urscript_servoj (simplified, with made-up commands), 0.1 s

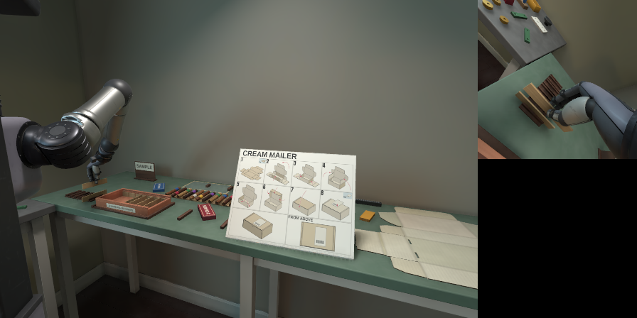R joints 128 16 22 97 20 -16 -82, 524 -28 85, 0 0 -100, 50 87 0, 0, tips 12 33 104, 20 45 105, 6 46 105, -9 36 47. Torso joints 793. Base. Camera -627 -513 411, 97 -14 -20, -14 -99 1
servoj([2.2356, 0.2810, 0.3807, 1.6993, 0.3577, -0.2877, -1.4243])
rq_move(255)
set_thumb([0.012, 0.033, 0.104])
set_index([0.020, 0.045, 0.105])
set_middle([0.006, 0.046, 0.105])
set_ring([-0.009, 0.036, 0.047])
set_torso([0.793])
set_base([0.000, 0.000, 0.0000])

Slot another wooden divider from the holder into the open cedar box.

servoj([2.3318, 0.4565, 0.2962, 1.8607, 0.2970, -0.2799, -1.5095])
set_thumb([0.013, 0.043, 0.100])
set_index([0.019, 0.040, 0.104])
set_middle([0.005, 0.042, 0.103])
set_ring([-0.009, 0.035, 0.048])
set_base([0.000, 0.000, 0.0001])
